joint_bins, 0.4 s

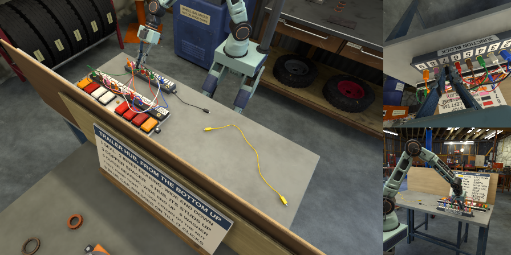R joints 49 21 2 110 53 32 -87, 499 -335 68, 61 -2 -79, 3 100 0, 11. Torso joints 243. Base. Camera 1159 420 836, -50 -31 -81, -56 83 3

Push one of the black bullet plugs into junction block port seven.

127 132 127 127 125 128 130 0 128 128 128 128
